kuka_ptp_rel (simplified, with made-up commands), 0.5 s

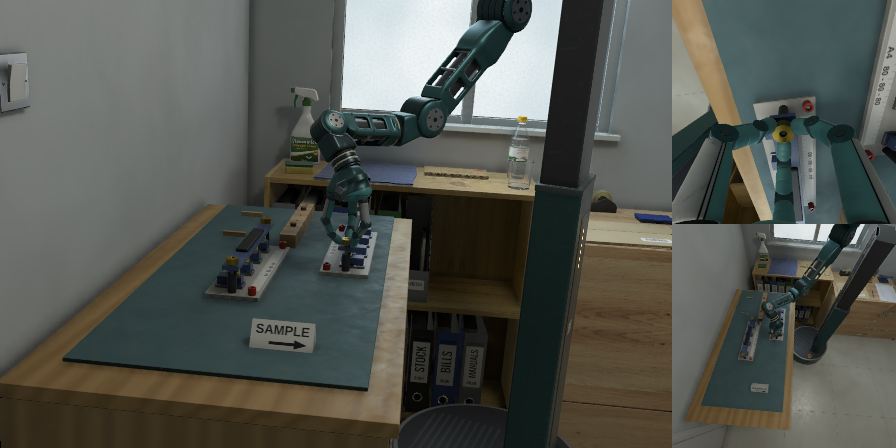R joints -59 36 58 39 -102 83, 265 445 947, 0 -1 -100, 95 -30 1, 21, tips 0 -19 152, 15 9 151, -16 9 152. Torso joints 813. Base. Camera -368 1832 1409, 41 -87 -27, -90 -44 5

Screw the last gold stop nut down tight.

PTP_REL {A1 -2.68, A2 -12.21, A3 21.40, A4 -13.39, A5 25.75, A6 51.16}
GRIP(5.9)
SET_thumb({thumb_x 0.0, thumb_y 1.2, thumb_z -0.2})
SET_index({index_x -0.9, index_y -0.3, index_z 0.2})
